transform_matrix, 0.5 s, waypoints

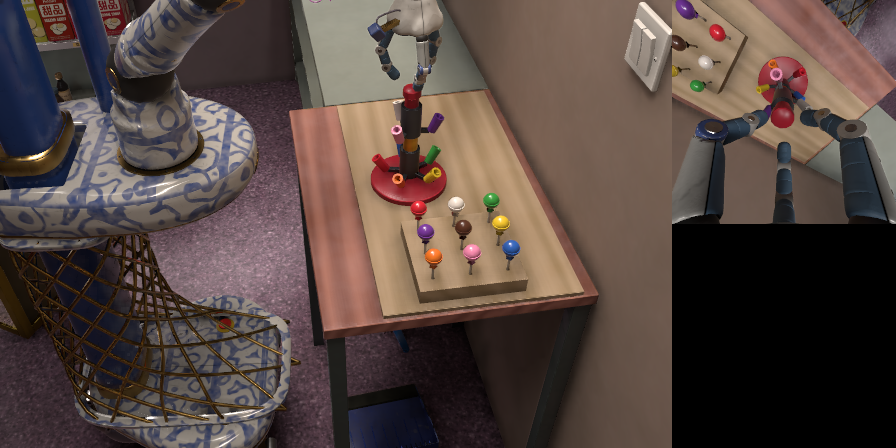R 521 3 249, 0 1 -100, -21 98 1, 43, tips 0 -30 147, 26 15 147, -25 15 147. Base. Camera 390 -1074 916, -1 73 -69, 100 -2 -4
matrix: -0.978 -0.207 -0.001 0.521 -0.207 0.978 0.006 0.003 0.000 0.006 -1.000 0.249; gripper: 0.043; thumb: 0.000 -0.030 0.147; index: 0.026 0.015 0.147; middle: -0.025 0.015 0.147
base: 0.000 0.000 0.000

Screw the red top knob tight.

matrix: -0.978 -0.207 -0.001 0.523 -0.207 0.978 0.006 0.001 -0.001 0.006 -1.000 0.219; gripper: 0.036; thumb: 0.000 -0.025 0.147; index: 0.022 0.012 0.147; middle: -0.021 0.012 0.147
